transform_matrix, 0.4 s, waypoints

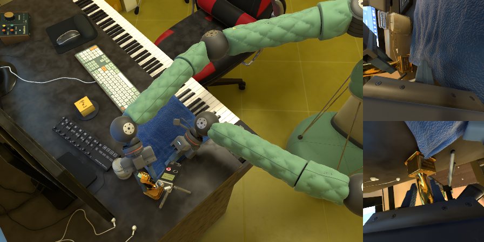R 1017 -332 72, 19 77 -61, -97 24 1, 35. L 912 -371 17, 82 -9 -57, -57 7 -82, 0. Camera 1074 -8 993, -28 -42 -87, -76 64 -7
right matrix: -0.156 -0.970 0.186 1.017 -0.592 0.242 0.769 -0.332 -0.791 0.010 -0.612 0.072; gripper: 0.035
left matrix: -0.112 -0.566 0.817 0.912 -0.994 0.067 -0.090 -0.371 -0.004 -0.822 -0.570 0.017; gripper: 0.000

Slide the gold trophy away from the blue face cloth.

right matrix: -0.152 -0.969 0.194 1.026 -0.596 0.246 0.764 -0.333 -0.789 0.000 -0.615 0.071; gripper: 0.000
left matrix: -0.110 -0.582 0.806 0.912 -0.994 0.068 -0.087 -0.371 -0.004 -0.810 -0.586 0.008
